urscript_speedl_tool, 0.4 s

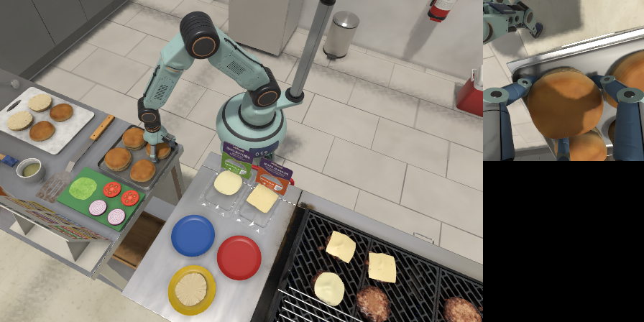R -290 1111 763, 0 100 1, -93 0 -37, 92, tips 0 -52 147, 47 27 146, -48 27 147. Base. Camera 1121, 5 84 54, 100 -5 0

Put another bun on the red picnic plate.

speedl(in_tool([0.000, 0.000, 0.000, 0.00, 0.00, 0.00]), a=5)
rq_move(122)
set_thumb([0.000, -0.012, 0.001])
set_index([-0.009, -0.004, 0.000])
set_middle([0.009, -0.003, 0.000])
set_base([0.000, 0.000, 0.000])
